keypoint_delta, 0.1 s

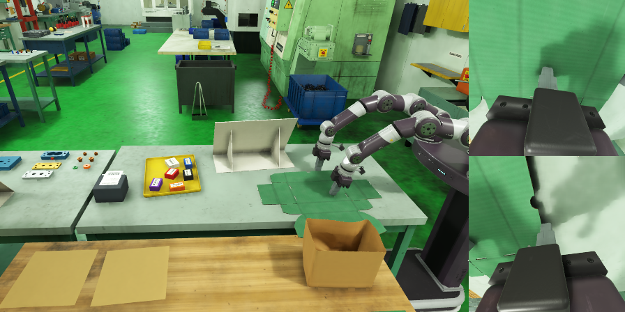R 446 817 1340, -7 100 0, -12 -1 99, 0. L 472 828 1148, -19 97 14, -7 -16 98, 0. Base. Camera 1695, 1 49 87, 100 -2 0

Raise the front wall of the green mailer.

R499490494501500492501501492 L501510500502500501502500501 B500500500
